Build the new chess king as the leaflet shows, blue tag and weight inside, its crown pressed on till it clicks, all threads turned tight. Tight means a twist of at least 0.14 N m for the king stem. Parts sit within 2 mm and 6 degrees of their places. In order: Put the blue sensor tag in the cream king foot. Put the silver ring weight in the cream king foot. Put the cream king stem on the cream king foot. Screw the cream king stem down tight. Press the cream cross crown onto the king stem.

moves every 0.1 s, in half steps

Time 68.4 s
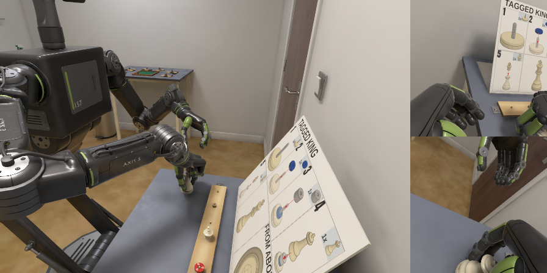C525 R488613405500600500556500583022t512528624i525564626m506566626r490541558l479540553e423560332 L492595442492562422401500511042t515481624i521425625m504425625r488424622l472422609e427609528

R497518497499596502500
R498518499499596502500r499501499l500501499
R498518499502596501500
R497520497502596501500
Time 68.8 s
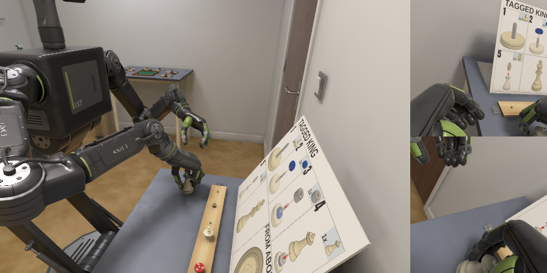C525 R487613405500600500593500536021t511528624i525563626m506566626r490542557l479541552e422564332 L492595442492562422401500511042t515481624i521425625m504425625r488424622l472422609e427609528

R500520497500596503500t507531489r500501499l500501499
R500520497500596503500
R498520496499596502500
R498520496497598503500
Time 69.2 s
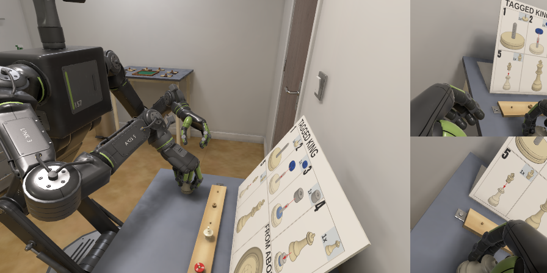C525 R488613405501600501592499460021t509528624i525563626m506566626r490542556l478542551e430573343 L492595442492562422401500511042t515481624i521425625m504425625r488424622l472422609e427609528

R497520497499596504500
R495518496500572503500
R495518496500534503500
hold
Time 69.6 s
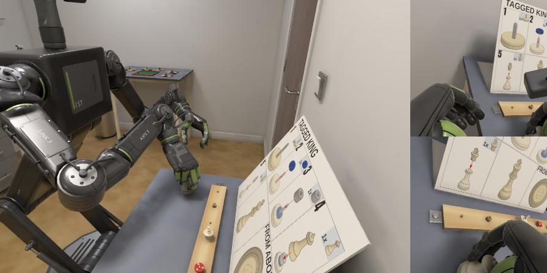C525 R488613405501600501568500427021t508528624i525562626m506566626r490542556l478542551e436579356 L492595442492562422401500511042t515481624i521425625m504425625r488424622l472422609e427609528

hold
R497498497t506522494i498489497m500489496e504492498
R495496496t502507499i499497499m500497499e508482494
R497496497t499498500i500501500m500501500e508482494
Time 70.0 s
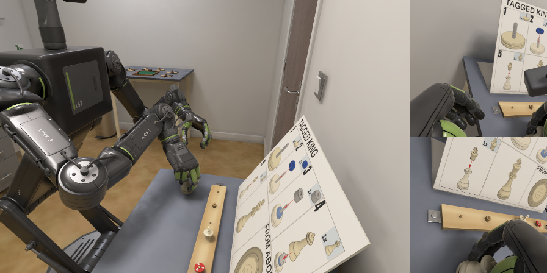C525 R488613405500600500568500427022t509527624i525563626m506566626r490542556l478542551e437577356 L493595442491562422401500511042t515481624i521425625m504425625r488424622l472422609e427609528

R496494499500494500500t499496500i500503500m500504500e503484490
R494492500500454500500t500495500i500506500m500506500e484476460
R497494500500412500500t504493500i499509500m500507500r500498503l500499501e461466425
R498496499498390499500t505496500i499506500m500503500r500498506l501498505
